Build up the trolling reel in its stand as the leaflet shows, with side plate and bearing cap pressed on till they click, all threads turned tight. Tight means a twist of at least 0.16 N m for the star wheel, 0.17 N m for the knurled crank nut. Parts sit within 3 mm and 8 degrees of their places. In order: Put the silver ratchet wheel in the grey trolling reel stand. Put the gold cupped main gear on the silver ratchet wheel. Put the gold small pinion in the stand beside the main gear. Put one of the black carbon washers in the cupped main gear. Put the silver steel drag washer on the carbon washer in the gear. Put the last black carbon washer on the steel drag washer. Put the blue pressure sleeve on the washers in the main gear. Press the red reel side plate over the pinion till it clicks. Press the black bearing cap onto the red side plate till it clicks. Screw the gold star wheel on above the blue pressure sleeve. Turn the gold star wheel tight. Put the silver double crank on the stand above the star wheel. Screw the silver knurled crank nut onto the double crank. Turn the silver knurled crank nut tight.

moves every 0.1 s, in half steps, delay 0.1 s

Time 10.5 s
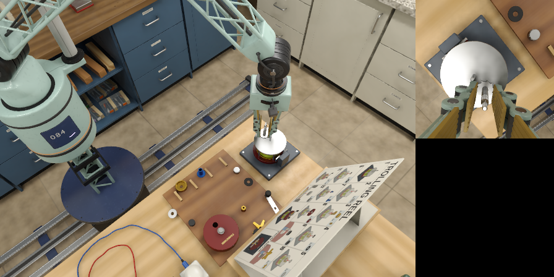C556 R539735413500600501401500513026e454569427

hold
R500500500500500500510
R500500500500500500508
hold
hold
hold
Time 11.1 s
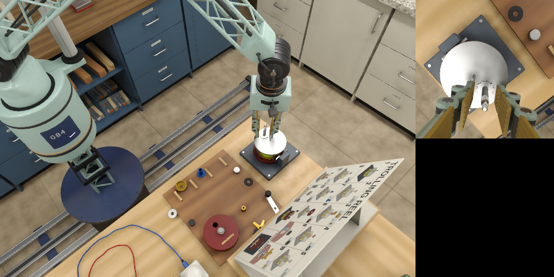C556 R539736413500600501401500512034e455570427

hold
R500476500
R500450500
R498426500
R500420500
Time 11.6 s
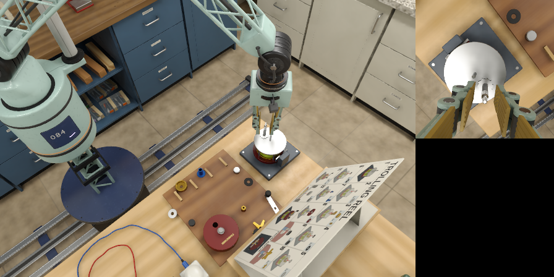C556 R539726413501600501401501512034e451564428

R496426498
R486440493500502502500
R463462480500504502500
R436478468502508502500
R414490457502512502500
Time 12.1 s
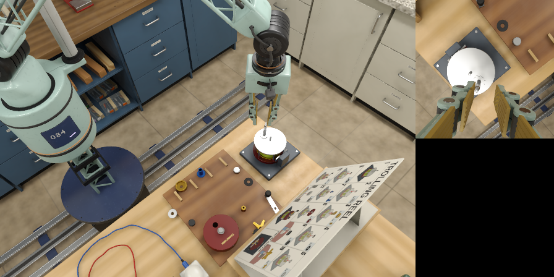C556 R533713410501600500401501514034e443556428

R405502450500512502518
R401512450500514502500
R401516450500516504500
R401520450500516504500
R403524452500516504500
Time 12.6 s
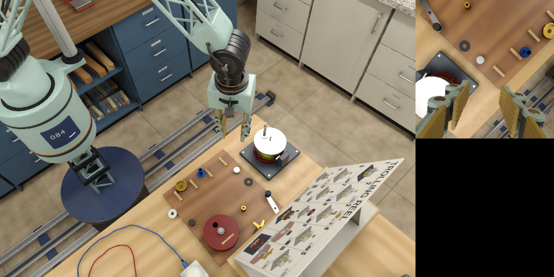C556 R508715397501600501404501527052e431545420

R403528452500518504500
R407532450500518504500
R407536452500516504500
R406540454498516504500
R410548457498514504500
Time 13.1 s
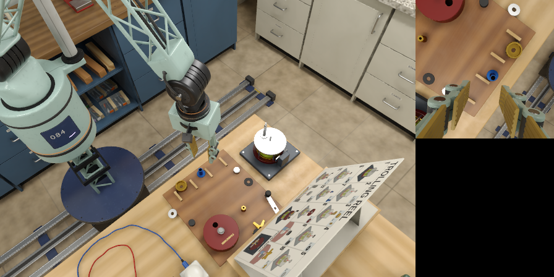C556 R480725382501600501410501544052e421540407

R414554459498514504500
R426564464498512504500
R442570471498508504500
R465566482498504502500
R484554491
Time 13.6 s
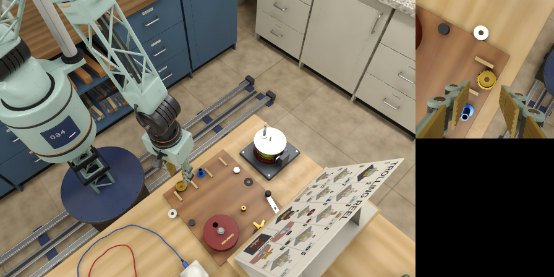C556 R463740373501600501414500552052e422545396

R496536500
R500522500
R500512500500500502500
R500506500
hold
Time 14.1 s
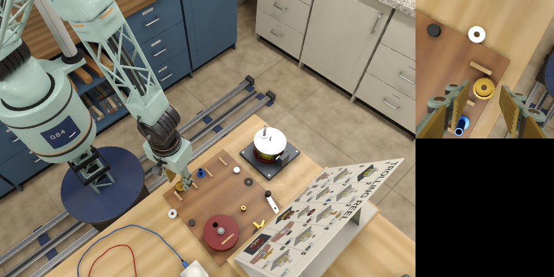C556 R462747373500600501414499552052e427552392

hold
hold
hold
R500512502
R502524502
R502532502
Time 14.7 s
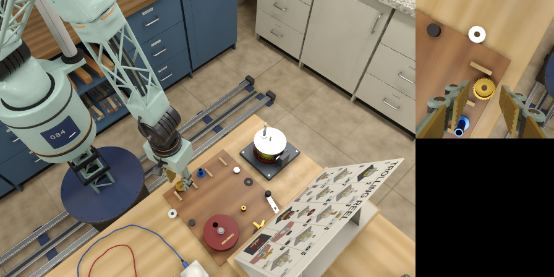C556 R462748373500600501414499552052e427553392

R500528500
R500520500498500498500
R502512500
R500506502
hold
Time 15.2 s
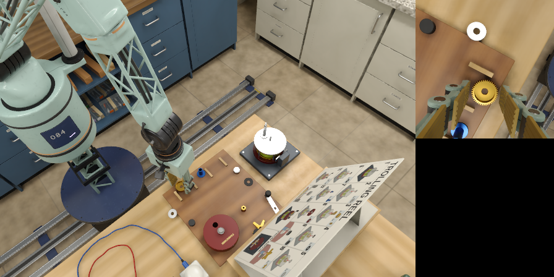C556 R462755373500600500414500552052e431557390

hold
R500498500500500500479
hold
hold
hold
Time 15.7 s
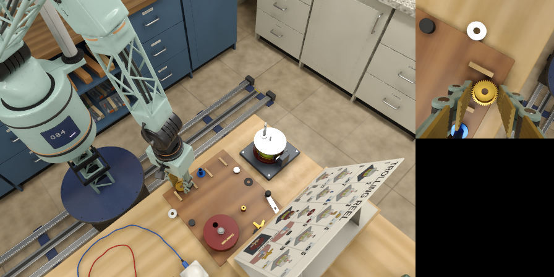C556 R462755373500600500414500552040e432558390

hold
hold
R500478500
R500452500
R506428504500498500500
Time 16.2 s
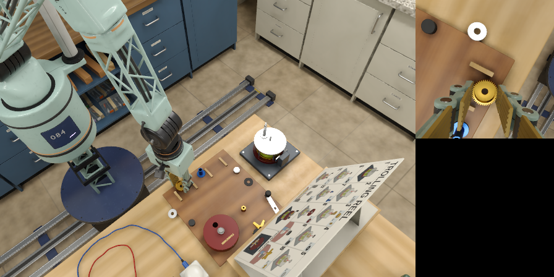C556 R462752373500600500414500552040e431556390

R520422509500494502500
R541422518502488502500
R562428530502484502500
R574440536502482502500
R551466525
